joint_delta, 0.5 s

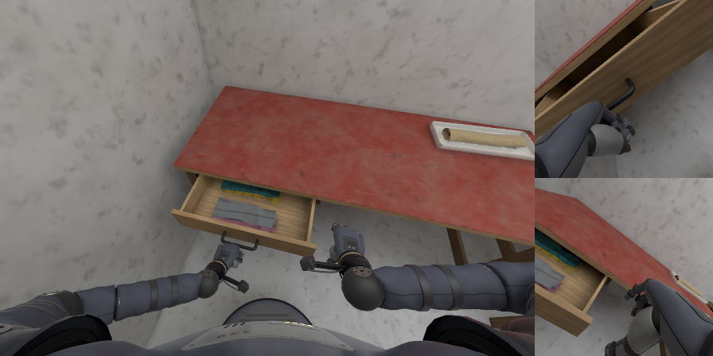R joints 32 54 -96 137 -19 -93 107, 327 -185 893, 18 1 -98, 95 -25 17, 55, tips 15 -1 125, 15 94 126, 6 44 74, -10 40 66, -22 39 59. L joints 14 36 -82 87 -33 -41 95, 347 118 663, 9 -7 -99, -96 25 -11, 0, tips 35 -65 102, 21 -42 64, 5 -41 65, -10 -38 59, -22 -38 55. Torso joints 803. Base. Head 0 54. Camera 121 1 1506, 58 0 -81, 0 -100 0

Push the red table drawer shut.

R501501501498503504500499t500500500i500500500m500500499r500500500l500500499 L563467486453581521459500t500500500i500500500m500499501r500500500l500500500 B500500500 E499500
